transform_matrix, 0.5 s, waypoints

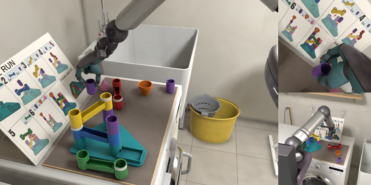R 719 -136 971, 0 0 -100, 100 2 0, 28, tips 14 23 124, 23 66 125, 6 67 125, -10 41 57, -21 41 52. Base. Camera 376 647 1505, 16 -81 -57, -98 -18 -2
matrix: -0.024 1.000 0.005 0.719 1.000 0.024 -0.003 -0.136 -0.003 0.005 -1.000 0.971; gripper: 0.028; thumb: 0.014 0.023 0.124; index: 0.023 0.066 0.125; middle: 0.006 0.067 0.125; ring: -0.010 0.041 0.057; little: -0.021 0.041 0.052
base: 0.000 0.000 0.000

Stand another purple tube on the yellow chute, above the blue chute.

matrix: -0.112 0.994 -0.004 0.700 0.994 0.112 0.003 -0.005 0.004 -0.004 -1.000 1.043; gripper: 0.013; thumb: 0.017 0.050 0.116; index: 0.022 0.052 0.121; middle: 0.005 0.055 0.121; ring: -0.011 0.042 0.056
